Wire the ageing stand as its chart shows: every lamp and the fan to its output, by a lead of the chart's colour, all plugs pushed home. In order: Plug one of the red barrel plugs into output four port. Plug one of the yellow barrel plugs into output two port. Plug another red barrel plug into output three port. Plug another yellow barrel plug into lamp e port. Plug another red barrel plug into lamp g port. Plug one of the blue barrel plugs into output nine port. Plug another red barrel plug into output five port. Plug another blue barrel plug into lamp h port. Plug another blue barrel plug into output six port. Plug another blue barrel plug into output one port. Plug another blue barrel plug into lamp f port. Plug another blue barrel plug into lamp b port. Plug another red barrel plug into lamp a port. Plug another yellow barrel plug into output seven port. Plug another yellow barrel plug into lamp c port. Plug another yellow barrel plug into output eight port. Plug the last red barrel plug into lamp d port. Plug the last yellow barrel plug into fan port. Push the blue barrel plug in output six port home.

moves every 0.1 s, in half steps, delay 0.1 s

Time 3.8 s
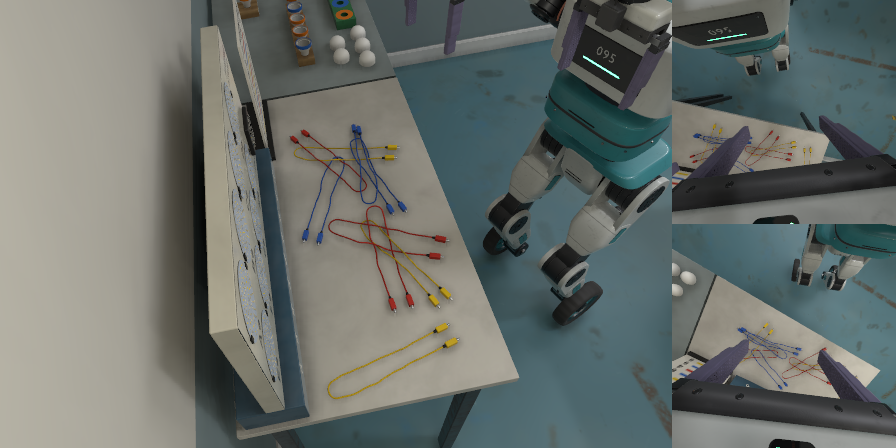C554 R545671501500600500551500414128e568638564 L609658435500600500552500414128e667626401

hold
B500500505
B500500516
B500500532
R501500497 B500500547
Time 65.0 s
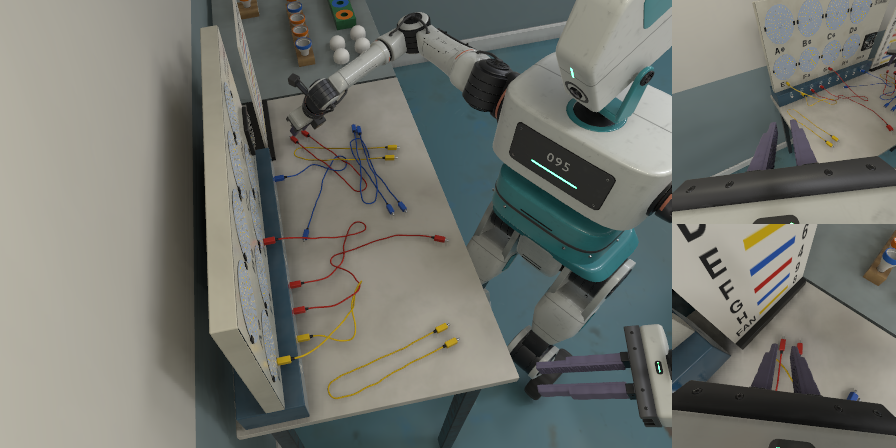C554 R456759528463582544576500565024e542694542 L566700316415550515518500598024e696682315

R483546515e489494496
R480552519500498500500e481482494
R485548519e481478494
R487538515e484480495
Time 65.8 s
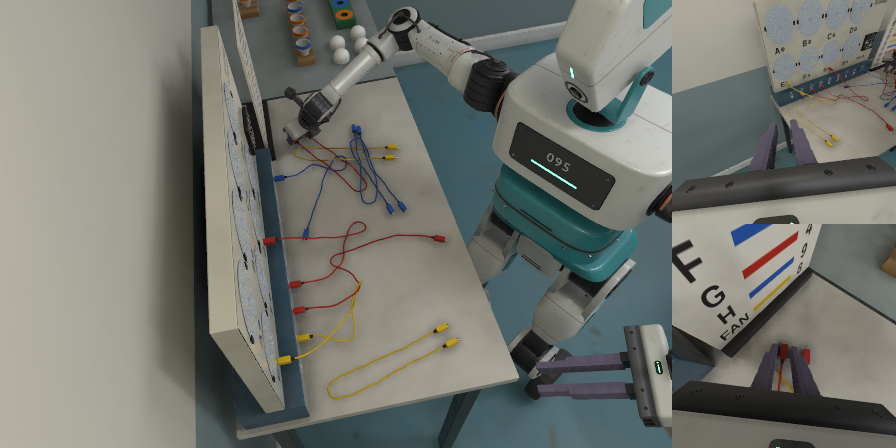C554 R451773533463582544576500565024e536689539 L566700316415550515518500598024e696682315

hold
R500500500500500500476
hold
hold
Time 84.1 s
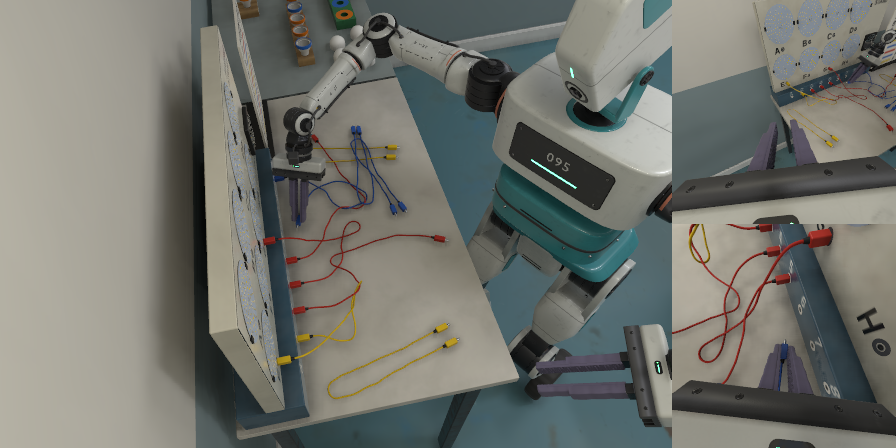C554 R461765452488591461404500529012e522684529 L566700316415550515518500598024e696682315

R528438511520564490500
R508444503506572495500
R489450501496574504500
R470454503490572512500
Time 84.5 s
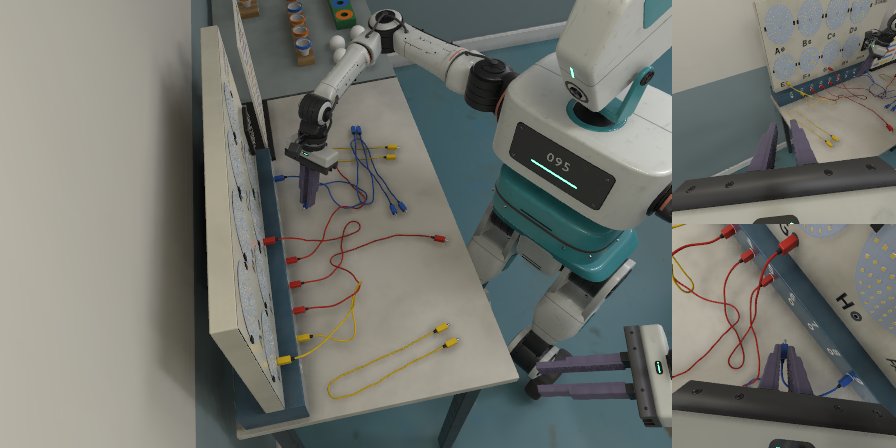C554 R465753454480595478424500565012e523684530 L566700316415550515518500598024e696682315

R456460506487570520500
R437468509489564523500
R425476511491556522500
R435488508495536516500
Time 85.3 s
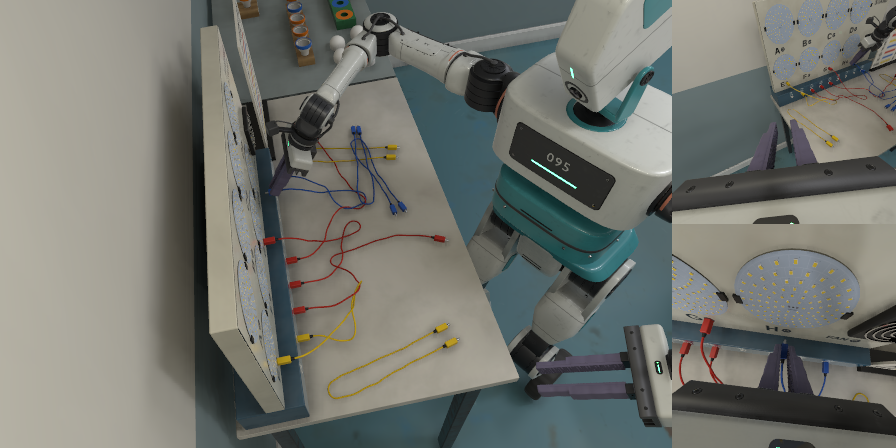C554 R445743456449586491484500599012e519683526 L566700316415550515518500598024e696682315

hold
R490498498
R479498497
R476500496
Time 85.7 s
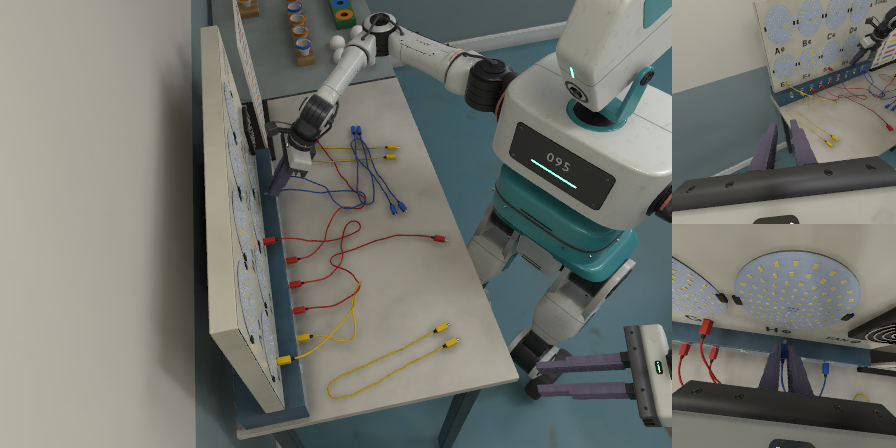C554 R444743456449586492484500599012e518683526 L566700316415550515518500598024e696682315

R476500496
R476498496
R476498496
hold
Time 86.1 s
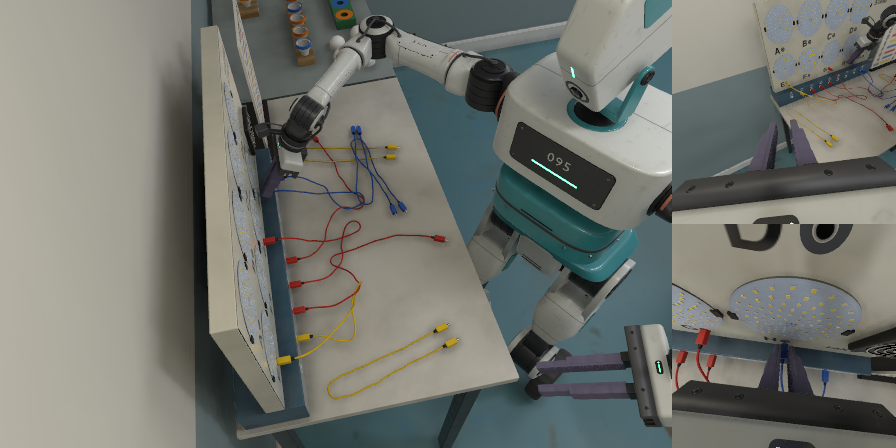C554 R439743456451587492484500599012e515683522 L566700316415550515518500598024e696682315

hold
R496500500
R503500501
hold
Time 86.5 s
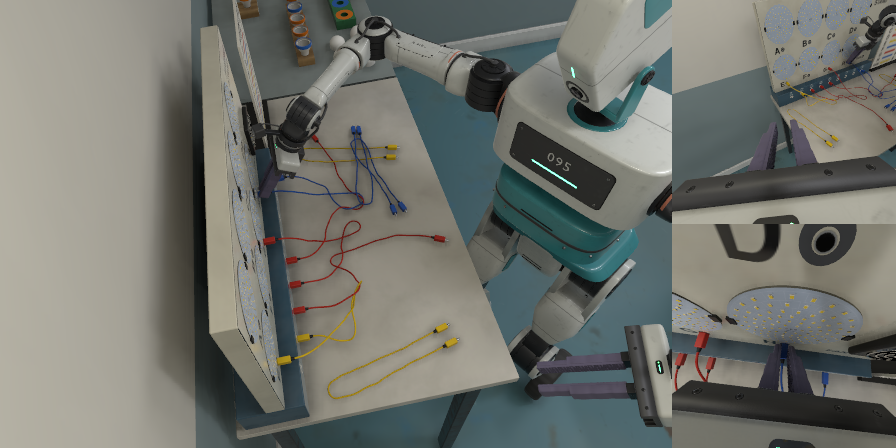C554 R438743455450586492484500599012e515683522 L566700316415550515518500598024e696682315

hold
hold
R502498499500500500514
R503498501500500500512
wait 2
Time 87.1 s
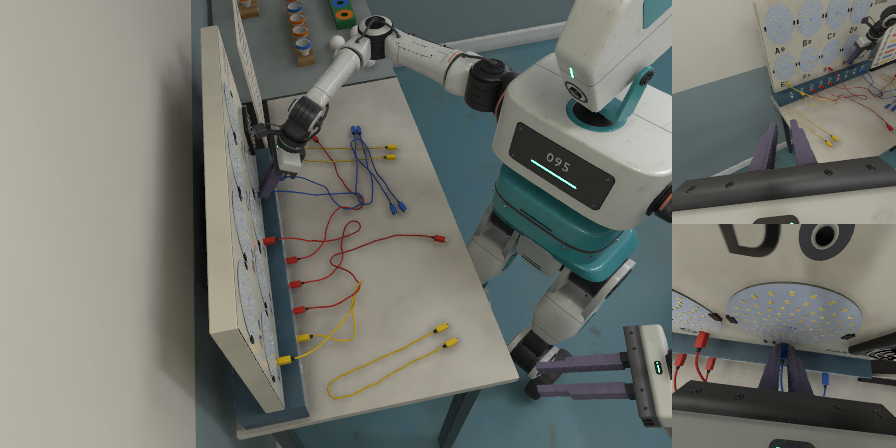C554 R438743455449586491484500599012e516683523 L565700316415550515518500598024e696682315

hold
hold
R504494500
R517484503
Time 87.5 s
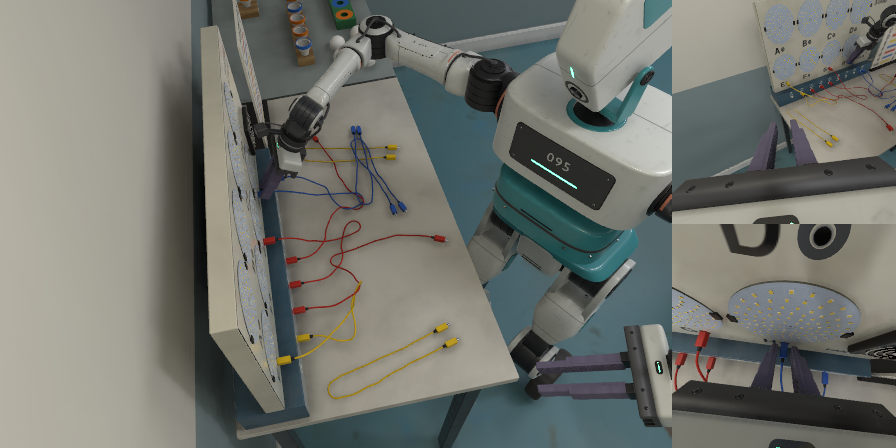C554 R439743456449586492484500599024e516683523 L566700316415550515518500598024e696682315

R537470515500508500500
R561460532501520497500
R574464550501534497500
R577480569501548497500
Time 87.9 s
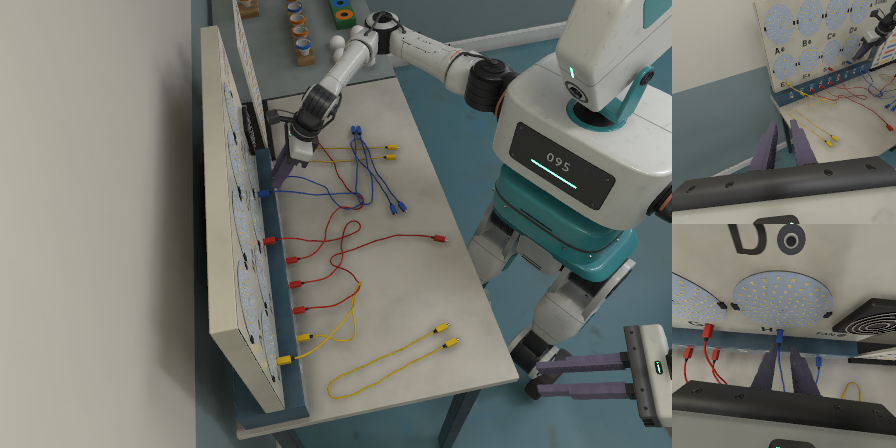C554 R451735462449586499498500600024e521683529 L566700316415550516518500598024e696682315

R572498583501558497500
R569510591501560497500e536514527 Le500500500
R569518595502560499500
R567524599500558500500
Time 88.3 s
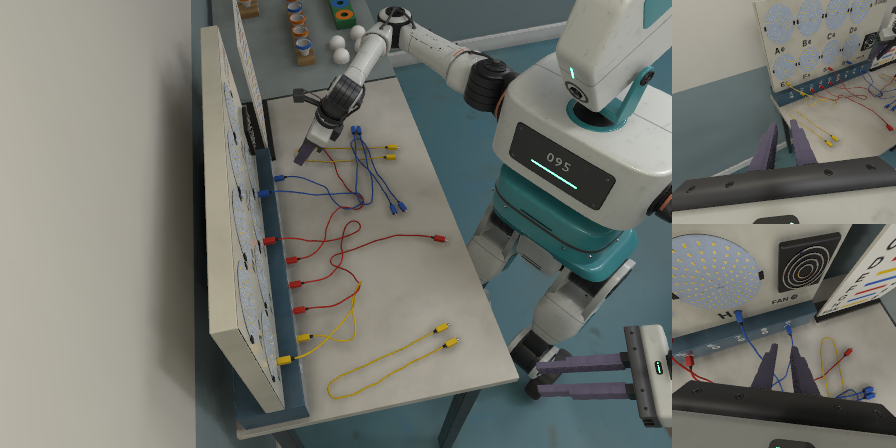C554 R465735479452586517535501594024e527684534 L566700316415550516518500598024e696682315

R566530601502558499500
R565532599503558501500
R563536596504558500500e548508525
R561542592504558500500e543512519
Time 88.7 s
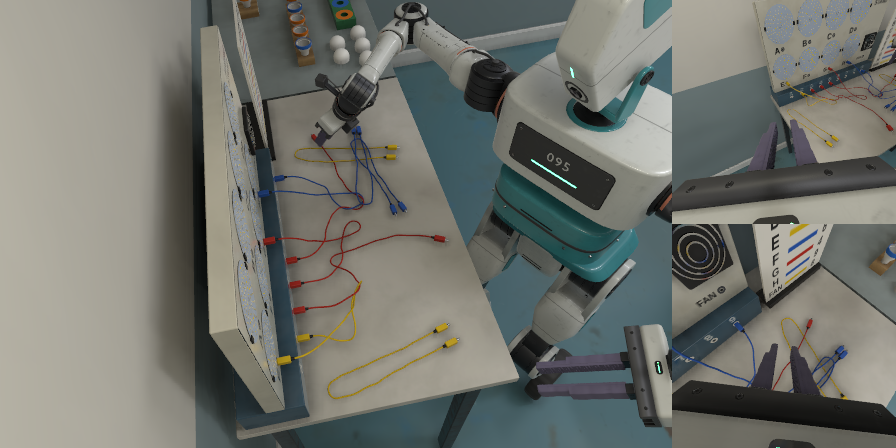C554 R480743503465585539575501566024e542687542 L566700316415550516518500598024e696682315

R558544590505558502500
R556548586507560501500
R555554580507556501500e517478507
R552558573507548501500e520482508
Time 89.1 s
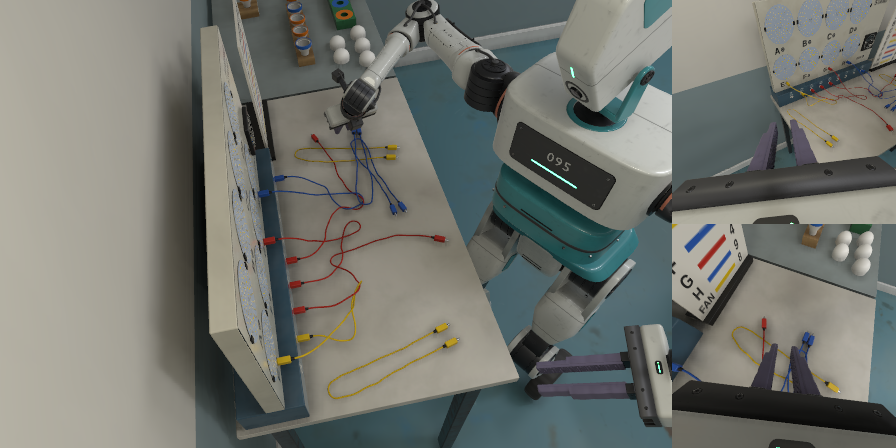C554 R491752520482584552595500532024e547688544 L566700316415550515518500598024e696682315

R545552560504534500500
R531536540503516501500
R517520521500504500500
R508508507
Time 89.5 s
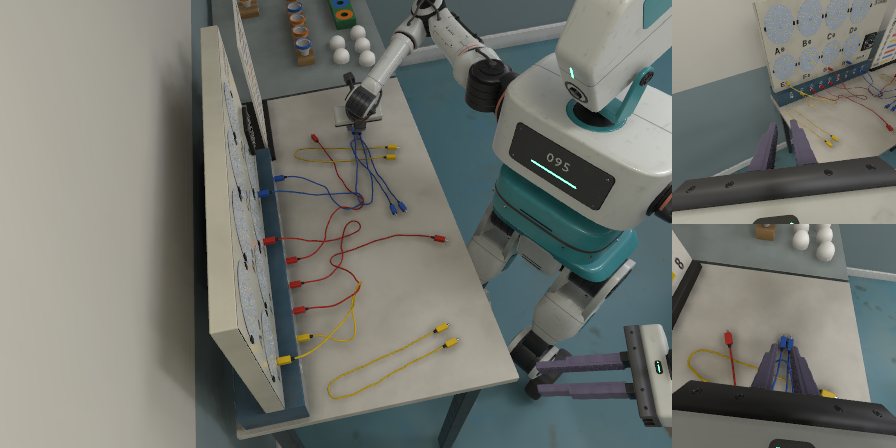C554 R500762532493582557599500512024e553685546 L566700316415550515518500598024e696682315

hold
R500500500500500500500
hold
R496500511
R491500531
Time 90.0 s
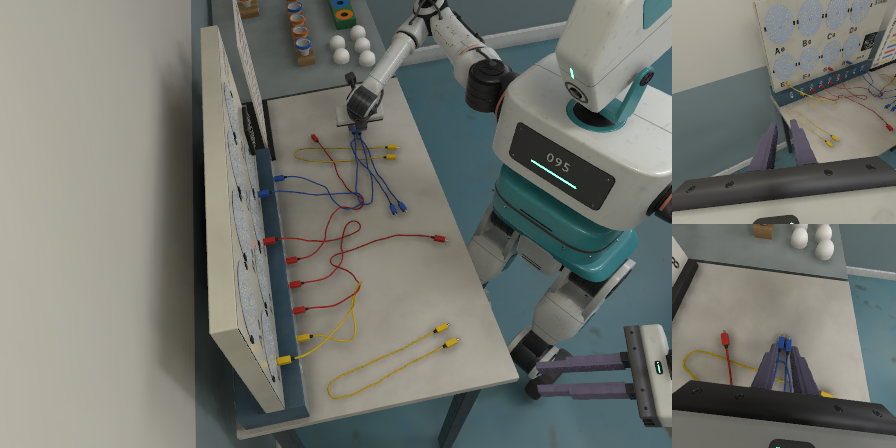C554 R500763532493582557599500512024e553685546 L566700316415550515518500598024e696682315

R486504549500498500500
R487508555
R490516552e521500505
R492528542e511504504
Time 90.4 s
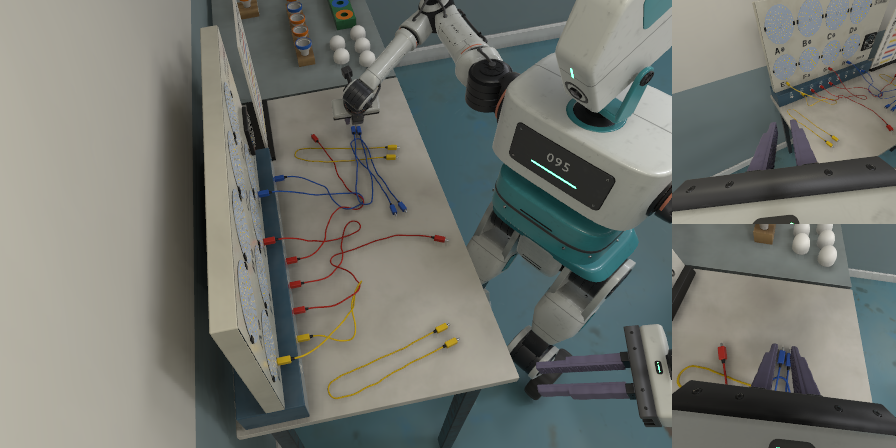C554 R498764542493582557599500512024e558683547 L566700316415550515518500598024e696682315

R496534529e503504501 Le500500500
R498532514e496500497
R500524500e490500498
R502510486e489506496
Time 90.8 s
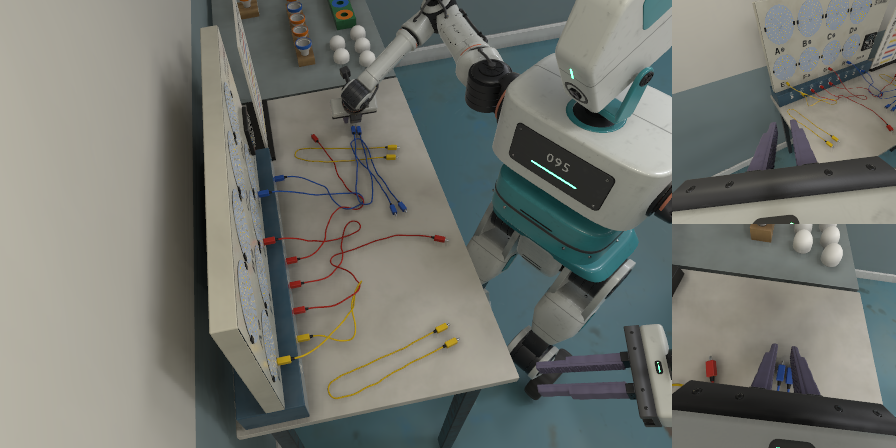C554 R496770548493582557599500512024e558684548 L566699316415550515518500598024e696682315

R503502474
R505500464
R505500464
R504500471
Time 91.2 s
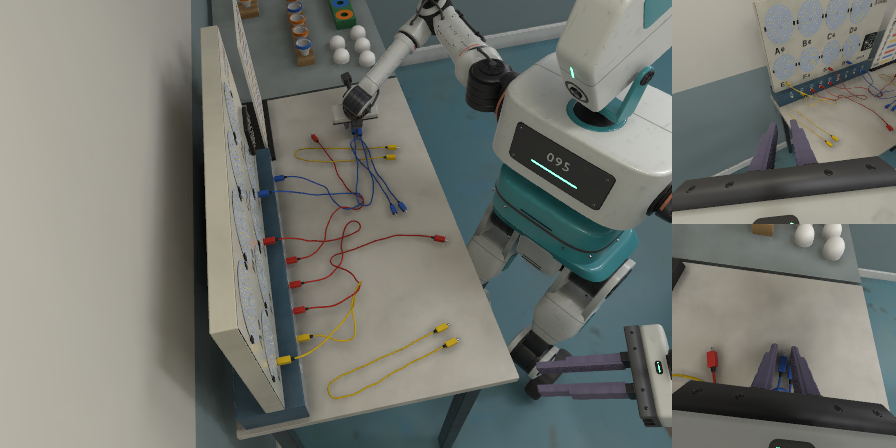C554 R497772543493582557599500512024e556685547 L566700316415550515518500598024e696682315

R502500481
R502500490
hold
hold
